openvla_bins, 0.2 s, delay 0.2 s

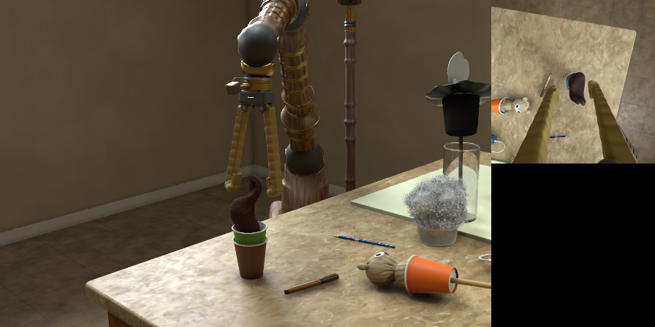R 18 52 1549, -4 99 12, -86 -9 50, 85. Camera 669, -4 -96 -26

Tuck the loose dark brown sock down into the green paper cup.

130 129 132 123 133 131 155
